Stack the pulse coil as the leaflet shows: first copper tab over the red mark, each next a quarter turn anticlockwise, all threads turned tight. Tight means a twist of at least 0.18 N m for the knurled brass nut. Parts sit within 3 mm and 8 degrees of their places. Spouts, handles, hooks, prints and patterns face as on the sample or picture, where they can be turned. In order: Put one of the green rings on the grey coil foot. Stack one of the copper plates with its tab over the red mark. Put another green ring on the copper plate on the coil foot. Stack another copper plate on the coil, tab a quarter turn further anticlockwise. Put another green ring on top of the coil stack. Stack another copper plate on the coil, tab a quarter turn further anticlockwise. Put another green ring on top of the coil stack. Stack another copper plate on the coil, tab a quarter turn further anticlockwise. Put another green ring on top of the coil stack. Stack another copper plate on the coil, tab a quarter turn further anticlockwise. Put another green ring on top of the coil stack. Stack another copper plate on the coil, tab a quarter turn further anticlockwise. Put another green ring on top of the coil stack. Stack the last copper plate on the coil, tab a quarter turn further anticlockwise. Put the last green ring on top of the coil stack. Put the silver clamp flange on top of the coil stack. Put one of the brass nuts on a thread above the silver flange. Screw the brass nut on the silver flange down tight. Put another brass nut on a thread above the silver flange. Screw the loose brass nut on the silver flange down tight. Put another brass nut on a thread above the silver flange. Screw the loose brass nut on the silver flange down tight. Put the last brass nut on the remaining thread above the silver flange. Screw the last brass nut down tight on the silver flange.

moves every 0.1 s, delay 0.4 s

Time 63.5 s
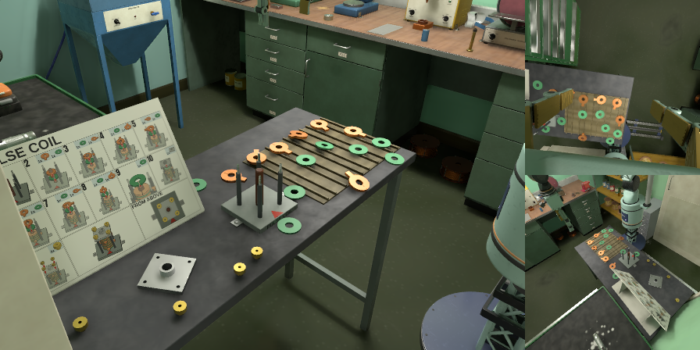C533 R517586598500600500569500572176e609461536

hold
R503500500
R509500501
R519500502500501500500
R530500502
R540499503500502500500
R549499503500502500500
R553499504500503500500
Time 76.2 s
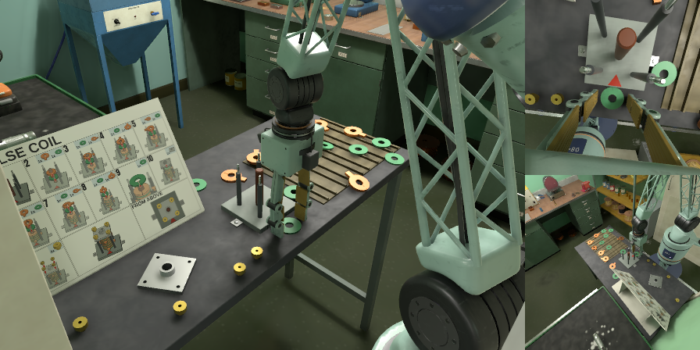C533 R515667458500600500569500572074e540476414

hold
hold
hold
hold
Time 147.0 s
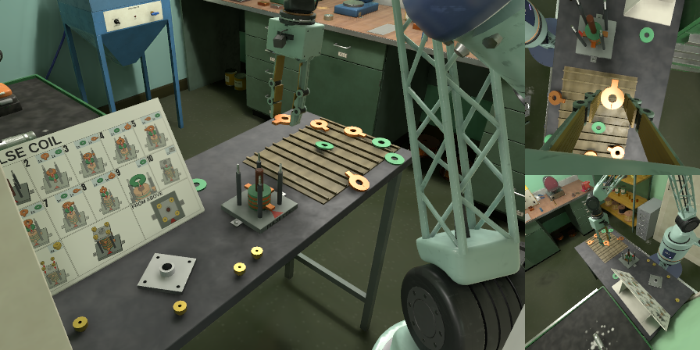C533 R515630525492599493427498568056e550484436

R485499457501500498500
R485499457501500499500
R485498457500500499500
R486499460500500499500
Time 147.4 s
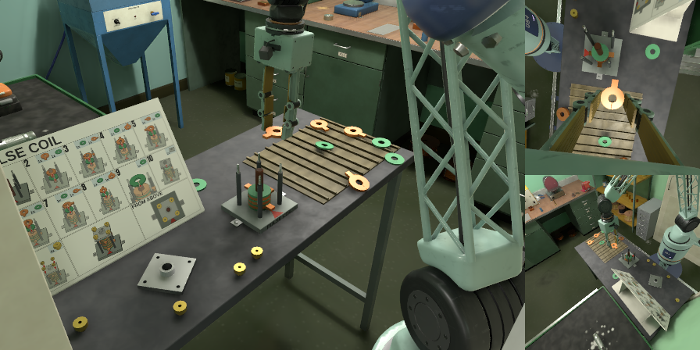C533 R508630507495600496427499569056e547478422

R487501465500500499500
R490503471499500499500
R493509479499500499500
R495513487
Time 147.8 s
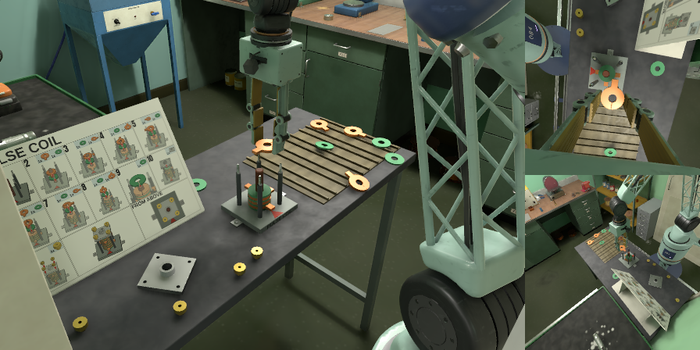C533 R502630488498600500427499569056e546472408

R497512494
R500508498
R500504500
hold
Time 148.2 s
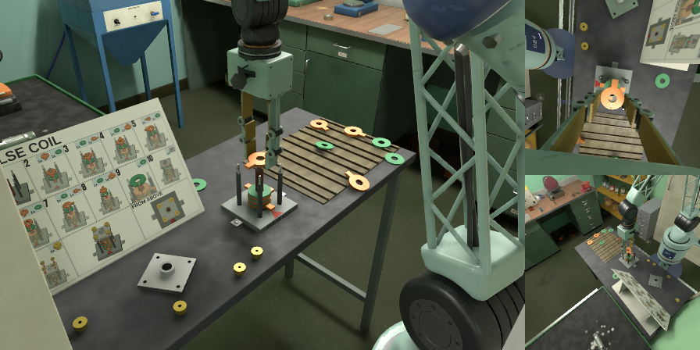C533 R498633477501600501427500569056e545470401

hold
hold
hold
R501501500
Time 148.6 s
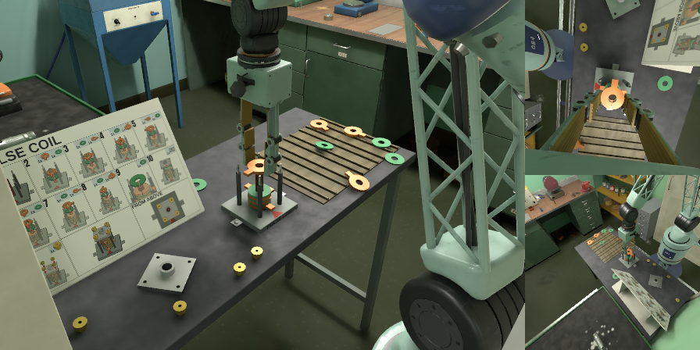C533 R497636476500600500427500569056e543471402

R501502500
R500504500500499500500
R500506500
R500510500
R500515500
R500521500
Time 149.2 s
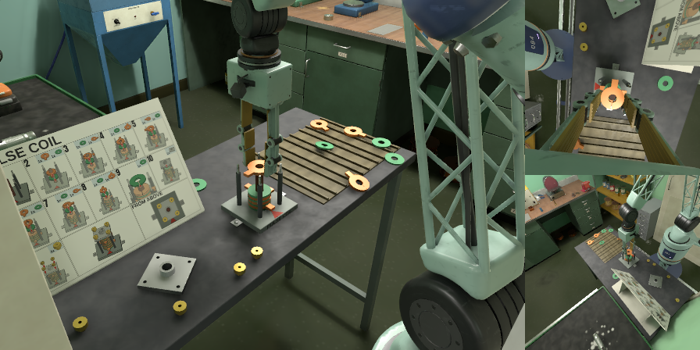C533 R497637476500600500427500569056e543471403

R500526500
R500524500
R500517500
R500509500
